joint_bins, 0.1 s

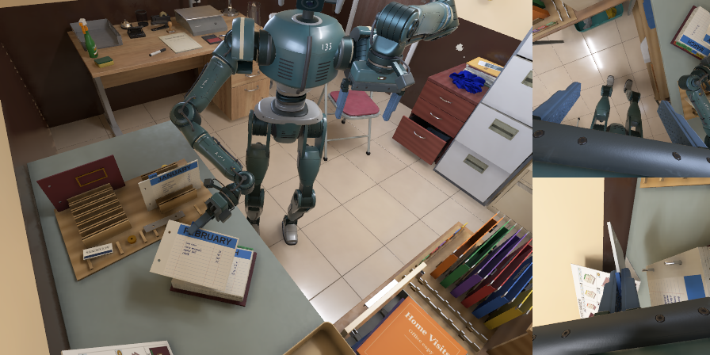R joints 53 36 -78 82 -12 -89 -2, 610 -340 149, 66 -70 -27, -39 -1 -92, 4. L joints 132 15 -113 68 -49 98 -133, 492 86 489, 0 0 -100, 0 -100 0, 110. Torso joints 469. Base. Camera 1089 -203 889, -68 8 -73, 4 100 8

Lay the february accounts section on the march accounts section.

122 121 126 120 115 128 150 0 128 128 128 128 128 128 128 255 128 128 128 128
